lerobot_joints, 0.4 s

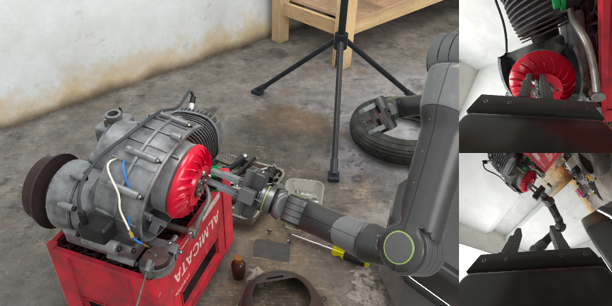R joints 26 3 37 102 -105 -165, 456 -36 315, -21 95 23, -67 3 -74, 58. L joints -20 35 96 -98 -37 16, 437 550 404, 86 48 19, -7 47 -88, 16. Torso joints 229. Camera -332 1043 1117, 67 -47 -58, -60 -80 -4
{"right_j1.pos": 25.5, "right_j2.pos": 3.2, "right_j3.pos": 37.2, "right_j4.pos": 102.1, "right_j5.pos": -105.1, "right_j6.pos": -165.3, "right_grip.pos": 53, "left_j1.pos": -19.9, "left_j2.pos": 34.6, "left_j3.pos": 95.7, "left_j4.pos": -97.5, "left_j5.pos": -37.5, "left_j6.pos": 16.4, "left_grip.pos": 14, "t1.pos": 228.9}

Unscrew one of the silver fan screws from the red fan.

{"right_j1.pos": 25.5, "right_j2.pos": 3.2, "right_j3.pos": 37.2, "right_j4.pos": 102.1, "right_j5.pos": -105.1, "right_j6.pos": -165.2, "right_grip.pos": 53, "left_j1.pos": -20.2, "left_j2.pos": 34.9, "left_j3.pos": 96.9, "left_j4.pos": -95.9, "left_j5.pos": -38.1, "left_j6.pos": 56.4, "left_grip.pos": 7, "t1.pos": 228.9}
